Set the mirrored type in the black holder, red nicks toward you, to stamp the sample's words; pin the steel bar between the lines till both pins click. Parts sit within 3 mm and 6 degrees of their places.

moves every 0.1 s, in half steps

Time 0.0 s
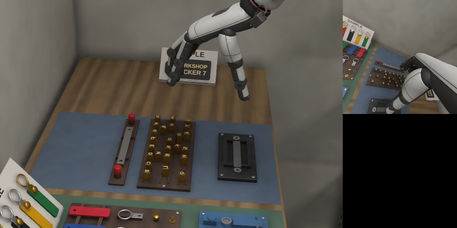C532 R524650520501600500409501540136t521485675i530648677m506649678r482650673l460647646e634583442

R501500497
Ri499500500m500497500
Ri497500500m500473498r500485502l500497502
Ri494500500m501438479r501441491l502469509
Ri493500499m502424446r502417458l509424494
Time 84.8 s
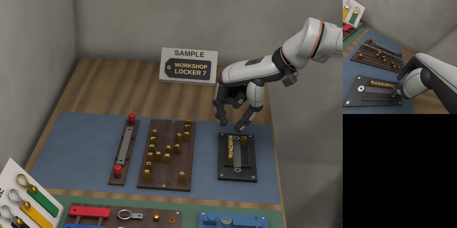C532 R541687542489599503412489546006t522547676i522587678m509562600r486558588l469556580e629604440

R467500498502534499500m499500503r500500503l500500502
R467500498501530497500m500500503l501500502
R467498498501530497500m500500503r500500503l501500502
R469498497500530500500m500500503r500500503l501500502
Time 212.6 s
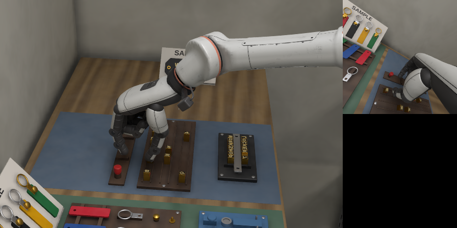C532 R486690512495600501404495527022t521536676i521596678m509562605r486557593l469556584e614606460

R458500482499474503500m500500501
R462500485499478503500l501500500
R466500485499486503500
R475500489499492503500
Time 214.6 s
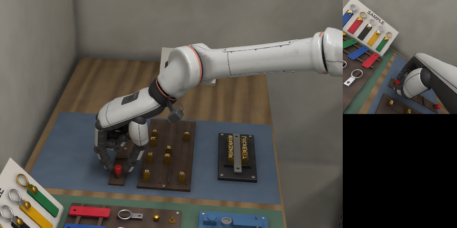C532 R476696507493600500401493510005t521547676i523585678m508562605r486557594l470555585e605609464

hold
Rt500504500i500499500
Rt501510497i502488496m500500499r500500499l501500499
Rt502525491i504473489m500500496r500500496l501500496
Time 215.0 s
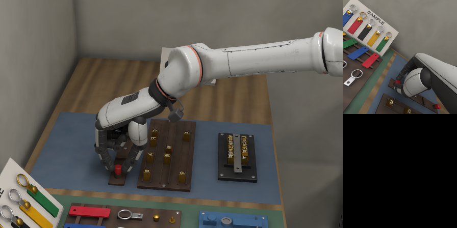C532 R476695507493600500401493510002t521549677i524583679m508562605r486557594l470555585e605609464

Rt504538483i506461481m501500495
Rt505538483i506461481m501500495r500500496l501501496
R502496499t506538483i506460480m501500495r500500496l501501496
R503476498m500500496r500500496
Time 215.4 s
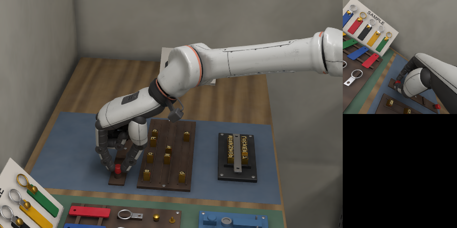C532 R476695507494600500401494510000t520552676i523582678m509562598r486557588l470556579e605609464

R513456499m500500496r500501496l500501497
R546456504m500500496r500501496l500501497
R577472507
R596486508m500500496r499501496l500501497
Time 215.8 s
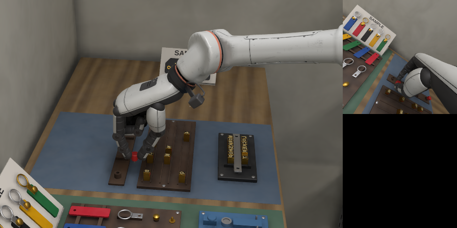C532 R488687508493600500401493511000t520552676i523582678m509562594r487558583l470558575e614606461

R601496507
R603502508m500501496r499501497l500501498
R604502510r500502498l500501498
R604500510
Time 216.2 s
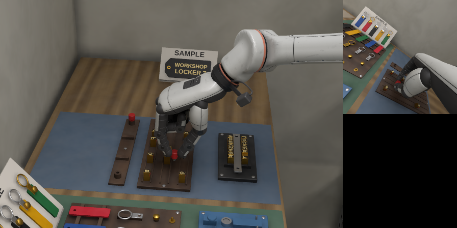C532 R508687510492600500401492511000t520552676i523582678m509563590r486559580l469559573e630603453

R603502508
R602502509m500501499r499502499
R603502508
R600504510
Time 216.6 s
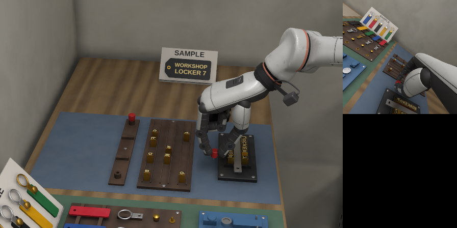C532 R533687512491600500401491511000t520552676i523582678m509564589r485561579l469559572e642604442

R590510509
R562524504
R528532500
R509524500
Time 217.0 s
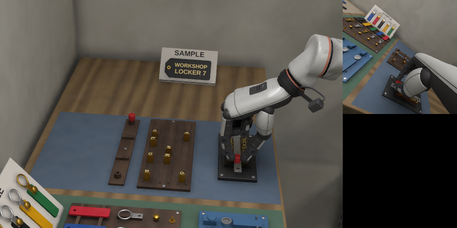C532 R543691514492600500401492510000t520552676i523582678m509564589r485561579l469559572e645605436

R503508498498500497500
hold
hold
R503502496
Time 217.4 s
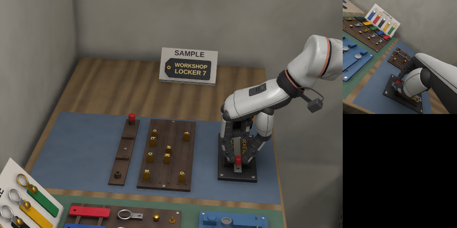C532 R544692514493600499401494511000t520552676i523582678m509564589r485561579l469559572e645605436

R502504495
R502506495t508538483
R501508497
R501514497t505533485i506466483
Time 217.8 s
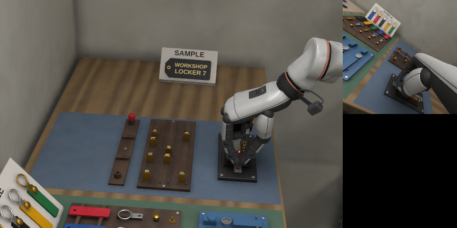C532 R544694513493600499401494511000t522559674i524573675m509564589r485561579l469559572e645605436

R503522496
R502522495t500494503i498508503m499498517r500496515l501496513
R501518497t500498503i498504503
R503516496t500500502
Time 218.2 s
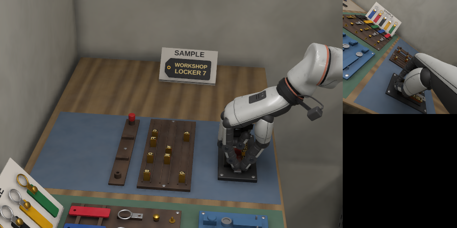C532 R544696513493600499401493511000t521554677i524572676m508562604r486557593l469555584e644605437

Rt500505501i499503503
Rt501508498i500499500l501500500
Rt503525491i503484493m500500496r500500497l501501497
Rt505541482i506469484r500500496l501501496
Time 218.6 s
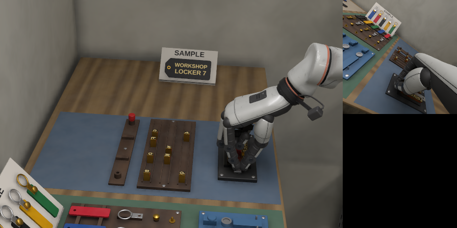C532 R544696513492600499401493511000t521555677i524571677m508562605r485557593l470556584e644605437

Rt506545479i507464480m501500495r500500496
R503512496m501500496r500500496l501501496
R503504496m500500496r500501496
R503498496m500500496r500501496l501501497
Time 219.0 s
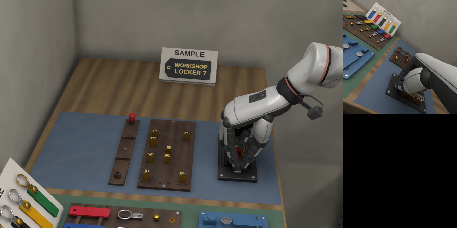C532 R544696513493600499401493511000t520558677i525571677m509562598r486558587l470557578e644605437

R501488497m500500496r500501496l500501497
R501470497m500500496r500501496l500501497
R502458499t507541480i507465481m500500497
R504454519t505528488i504478489m500500501r500500501l501499501
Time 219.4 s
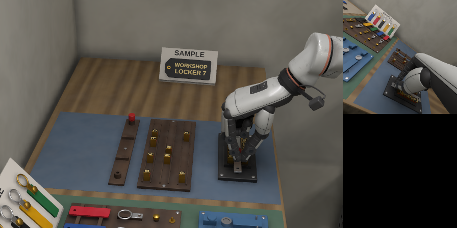C532 R544689513493600499401493511000t520558677i524571677m509562593r486558583l470558575e645605435

R503456542t502499498i499506499m500499508r500499506l500499502
R508474562t501479501i497524502m500500507r500499505l501498508
R507492569t501477501i497524501m500500504
R507500561502500499500t501482501m500500503r500500503l500499506
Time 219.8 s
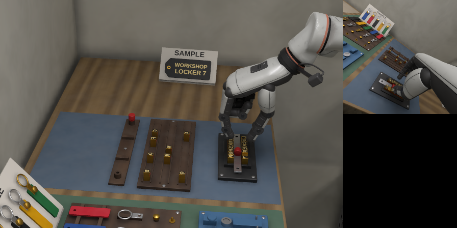C532 R545684526493600499401493510013t521542677i522590678m509562601r486557588l470556582e639604442

R506500543m500500503r500500503
R503500521i500502500m500500503r500500503
Rm500500503r500500503
Rl501500500
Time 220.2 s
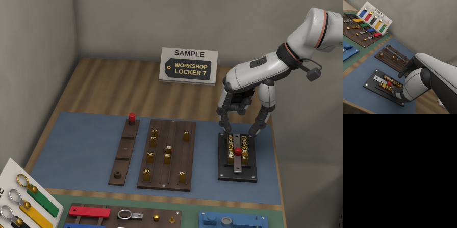C532 R546684532494600499401494510022t522535677i521597678m509562604r486557592l469556584e636603446

hold
R502500495
R505500484499500489500
R508502473499500478500
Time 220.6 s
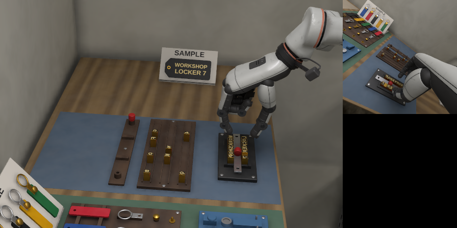C532 R547685531497600499401497511023t522535677i521597678m509562605r486557593l470556585e637603445

R509502467498498471500
R509500467498498471500
R509506467497500470500
R508510470498500471500
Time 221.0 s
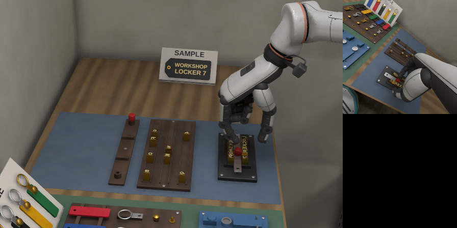C532 R550686523521598497403522510023t522535677i521597678m509562605r486557593l470556585e636603447

R506518478499500478500
R503522489498500485500
R502516495500500491500
hold
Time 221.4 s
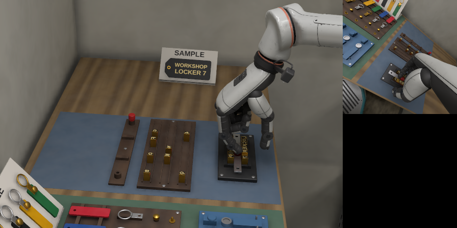C532 R551689521531595496406531510023t522535677i521597678m509562605r486557593l470556585e634603450

hold
R501500497
R501502497
R501506497498500501500
R502512499497500502500
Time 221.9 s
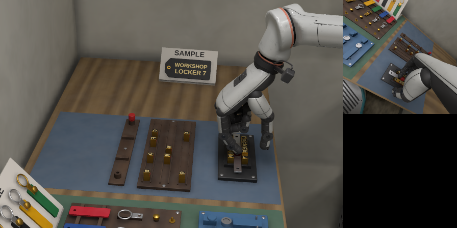C532 R551689521531595496405531510023t522535677i521597678m509562605r486557593l470556585e634603450

R501512502
R502508503
R502502508
R502500512
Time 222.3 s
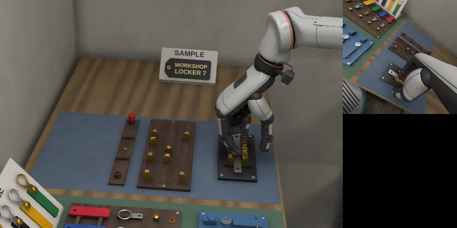C532 R551691523530595495405531509022t522535677i521597678m509562605r486557593l470556585e633603451

R501498518
R502498524
R503500530
R503502533
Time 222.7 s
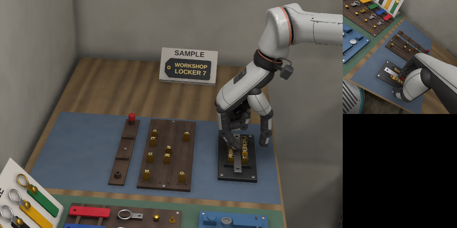C532 R551691528530595494405531509022t522535677i521597678m509562605r486557593l470556585e630603454

R503500533
R503500530
R501498527
R503500521
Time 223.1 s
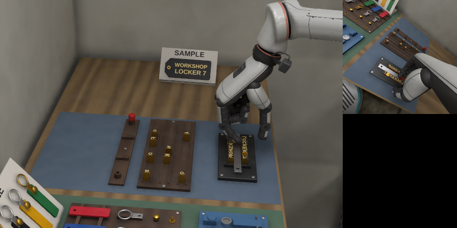C532 R552691535530595494405531509022t522535677i522597678m509562605r486557593l470556585e627604459

R503500514
R502500508
hold
hold
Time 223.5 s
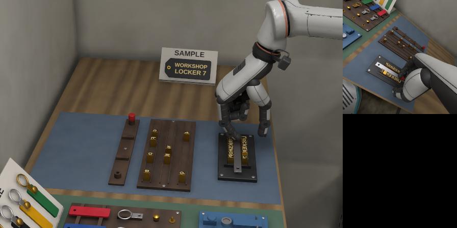C532 R552691538530595494405531509022t522535677i522597678m509562605r486557593l470556585e626604460

hold
hold
R501498502
R501498506
R501500511
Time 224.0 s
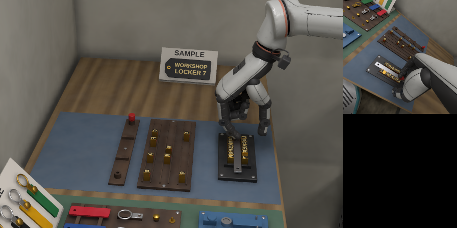C532 R552691539530595495405531509022t522535677i522597678m509562605r486557593l470556585e626604461

R502500512
R502500512
R502500512
R502500508
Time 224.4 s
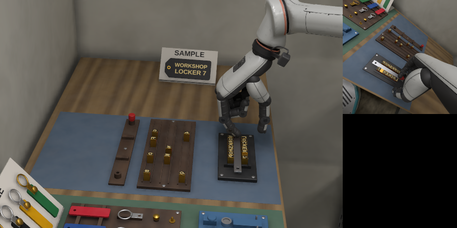C532 R552691542530595494405531509022t522535677i522597678m509562605r486557593l470556585e625605463

R501500506
R502500503
R501500502
R501498497
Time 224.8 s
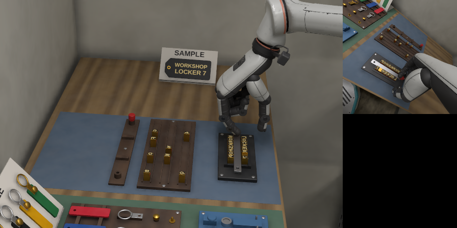C532 R552691544530595495405530509022t522535677i522597678m509562605r486557593l470556585e624605464

R502498495
R501496490
R500494488
R500488491
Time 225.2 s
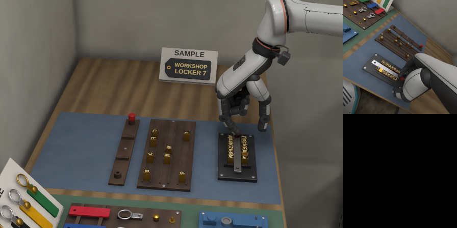C532 R552691543530595495405530509022t522535677i522597678m509562605r486557593l470556585e625605463

R500482496
R501480497508498502500
R500480496517498506500
R495486496524498510500
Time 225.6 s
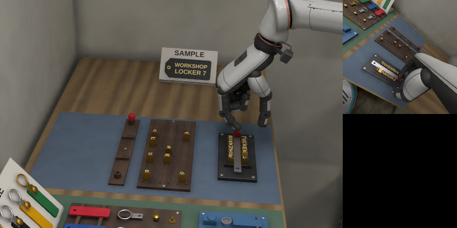C532 R552687543528596501405528510022t522535677i522597678m509562605r486557593l470556585e627604459

R492496498530496513500
R490504499533496514500
R489508497535496513500
R490510499535496513500
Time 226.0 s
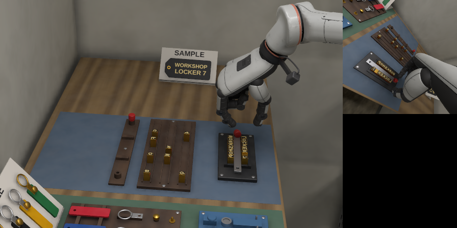C532 R549687544520595524402517513022t522535677i522597678m509562605r486557593l470556585e635603449

R490512499536496514500
R490512499536496514500
R492512498533496514500
R496506497521496509500
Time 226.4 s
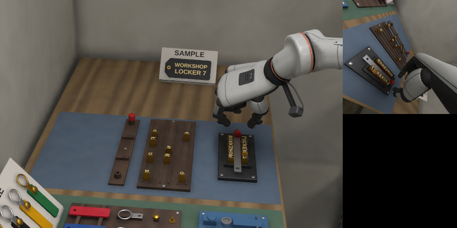C532 R546689546510587548401504513022t522535677i522597678m509562605r486557593l470556585e642604441

hold
hold
hold
R503510498498492501500
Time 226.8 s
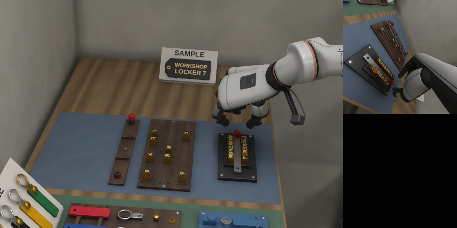C532 R546690546508586551401502512023t522535677i522597678m509562605r486557593l470556585e643604440

R504520500496484500500
R504526500494484501500
R503524498497490502500t500504500i500498500
R503518498t500506500i500493500
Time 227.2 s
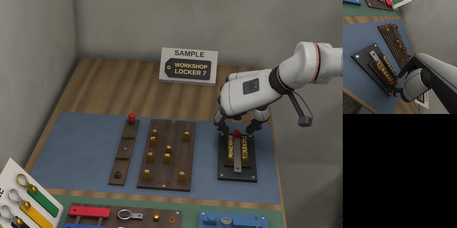C532 R547695546502587549400502502022t522536677i522597678m509562605r486557593l470556585e641604441

R502512499500498500500i500491500
R501506497t500505500i500496500
R501504497t500504500i500497500
Rt500502499
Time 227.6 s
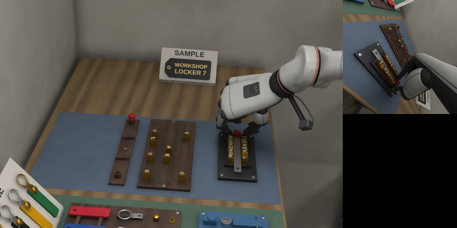C532 R547697547502587549400502501011t522543677i522590678m509562606r486557593l470556585e640604442

Rt500507498i501491498m500500497r500500498l500500498
Rt499504500i500496500m499500500r500500501l500499500
Rt499502501i500497501r500500501l500500501
Rt500499500i500501500l500500501
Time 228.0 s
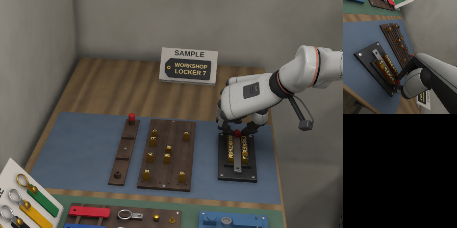C532 R547697547502587549400502501005t521547676i522585678m509562604r486557593l470555584e640604442

Rt501506498i501493497m500500497r500501497l501501497
Rt501513495i502487494m500499495r500500496
Rt501515495i502486495m500500495r500500496l501501496
Rt501515496i502486496m500500495r500500496l501501496
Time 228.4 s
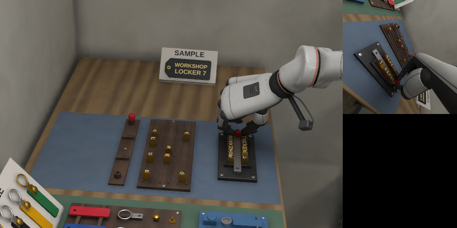C532 R547697547502587549400502501002t522549675i523582676m509562601r486557590l470556581e640604442

Rm500500496r500500496
Rm500500496r499500496l500501497
Rm500500496r499501496l500501497
Rm500500496r500501496l500501497
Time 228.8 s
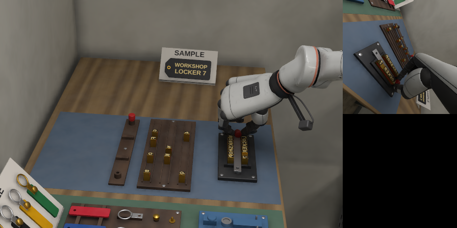C532 R547697547502587549400502501002t521549676i523582677m509562597r486557586l470558577e640604442

R501496497m500500496r500501496l500501497
R501478497m500500496r500501497l500501497
R500460496m500500496r499501497
R497444495498500501500
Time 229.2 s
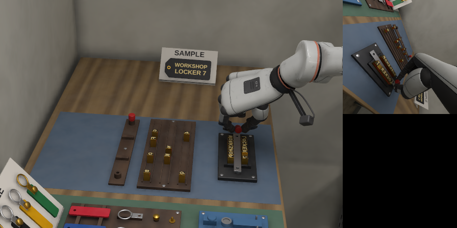C532 R547692546502587549400502501002t521549676i523582677m509563591r486559581l469559573e641604441

R489440492496500500500m500501498r500502499l500500499
R472450486481502499500
R456470479467502498500
R446488478461502497500
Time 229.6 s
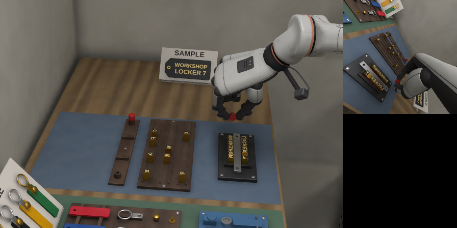C532 R541682543502593537400502501003t521549676i523582677m509564589r486560580l469559572e638603444

R442498475461502497500
R441502473462502498500
R443502472463500500500
R441502473461500499500
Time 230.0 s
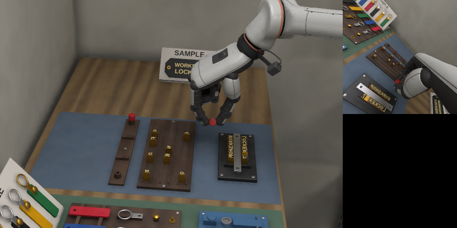C532 R528682537505600509400505502003t521549676i523582677m509564589r486560580l469559572e627604458

R442504475461502499500
R442506475461502499500
R443504472462502501500
R443506472462502501500
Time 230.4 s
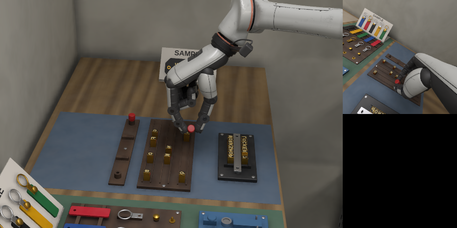C532 R515683530506597479400507501003t521549676i523582677m509564589r486560580l469559572e614608471

R443506472461502499500
R442508475462502498500
R444508474463502500500
R446508473462504501500
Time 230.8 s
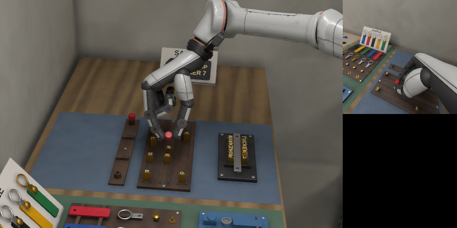C532 R502684523507587452400508500003t521549676i523582677m509564589r486560580l469559572e602616483

R443508472461504499500
R442510471461502499500
R444510470462502498500
R444508470467504498500
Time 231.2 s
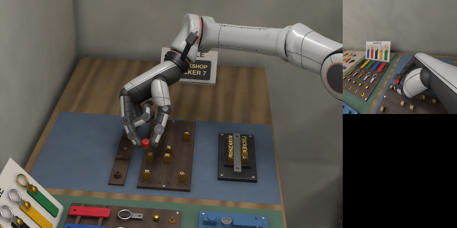C532 R489685516508569428401510499003t521549676i523582677m509564589r486560580l469559572e591627493

R444510470473504501500
R448516469485502502500
R454524471
R473532481
